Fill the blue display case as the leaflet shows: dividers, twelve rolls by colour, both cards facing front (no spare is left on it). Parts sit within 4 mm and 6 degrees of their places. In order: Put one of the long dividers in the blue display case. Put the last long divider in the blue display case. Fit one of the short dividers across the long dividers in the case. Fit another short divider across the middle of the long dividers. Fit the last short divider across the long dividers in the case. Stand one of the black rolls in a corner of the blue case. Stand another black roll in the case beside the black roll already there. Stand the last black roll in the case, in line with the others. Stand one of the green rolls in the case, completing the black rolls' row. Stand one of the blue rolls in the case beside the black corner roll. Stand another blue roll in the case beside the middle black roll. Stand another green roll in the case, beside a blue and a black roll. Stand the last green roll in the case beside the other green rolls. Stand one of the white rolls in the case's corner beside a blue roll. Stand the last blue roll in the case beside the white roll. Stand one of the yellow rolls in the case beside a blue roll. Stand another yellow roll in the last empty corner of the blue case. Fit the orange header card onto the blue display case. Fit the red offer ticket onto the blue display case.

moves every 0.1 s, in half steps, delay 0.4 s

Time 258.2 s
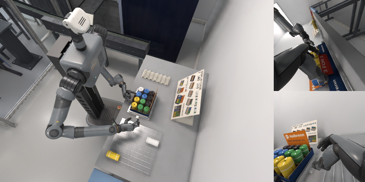C560 R499790349543557570590475465051t517513624i527580625m506580624r487540567e383724311 L497800405591527468530513595051t517500624i528410625m506456566r487458558e398746487

Lt500497500i499503500
Lt500499500i500499500
L499500502t500501500
L495500502t500502500i500499500
L488502504t500503500i500498500
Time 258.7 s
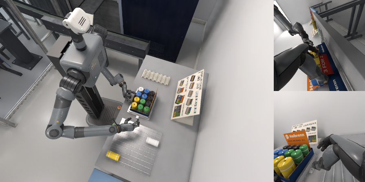C560 R499790349543557570590475465051t517513624i527580625m506580624r487540567e383724311 L497800405589531468530512595051t517500624i528409625m506456566r487458558e400746490

L482502508
L482504512i500496500m500500502r500501502
L486504514t500501500m500500505r500501505
L497502518t500501500i500497500m500500506r500501506
L507502525t500501500m500500506r500501505
L511502520t500501500m500500504r500501504
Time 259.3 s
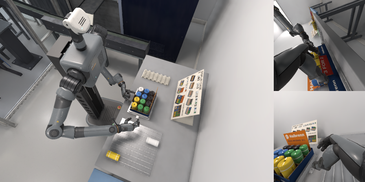C560 R499790349543557570590475465051t517513624i527580625m506580624r487540567e383724311 L494801406589532468529512595056t517504624i528406625m506456566r487458558e398745490

L513502510m500500503
L513502501
L510500497
L510500497
L508500497
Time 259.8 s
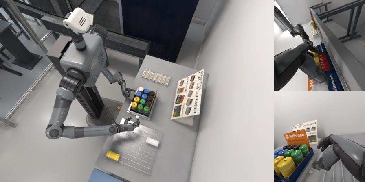C560 R499790349543557570590475465051t517513624i527580625m506580624r487540567e383724311 L495801411589532468529512595060t517505624i528402625m506456573r487460566e397744492

L505500498
hold
L497500501
L493498501
L495498502
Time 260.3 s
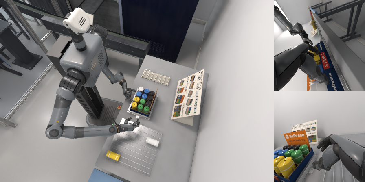C560 R499790349543557570590475465051t517513624i527580625m506580624r487540567e383724311 L497802410589531468530512595060t517505624i528402625m506456574r487460566e399745493

hold
hold
hold
L479494515t500506498i500494499
L457486532t501508498i501492498
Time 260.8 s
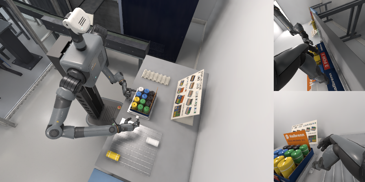C560 R499790349543557570590475465051t517513624i527580625m506580624r487540567e383724311 L496801411589531468530512595060t517505624i528402625m506456574r487460566e399745493

L457478543t500507498
L470470548
L483462552
L492458551
L500456543
L503458536
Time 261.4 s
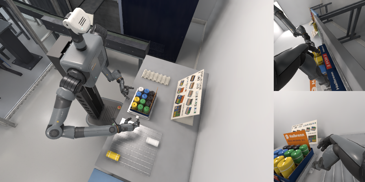C560 R499790349543557570590475465051t517513624i527580625m506580624r487540567e383724311 L490799417589532468529512595070t517512622i529395624m506456574r487460566e392740496

L502474520
hold
hold
L500500500
hold
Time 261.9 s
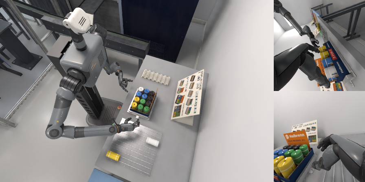C560 R499790349543557570590475465051t517513624i527580625m506580624r487540567e383724311 L487788429589532468529512595072t517513622i529394623m506456574r487460566e388730507

hold
hold
hold
hold
hold
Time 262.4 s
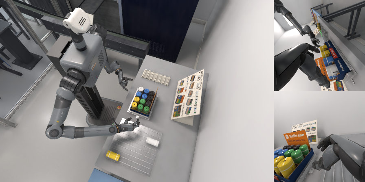C560 R499790349543557570590475465051t517513624i527580625m506580624r487540567e383724311 L487786430589532468529512595072t517513622i529394623m506456574r487460566e388729508

hold
hold
hold
hold
hold
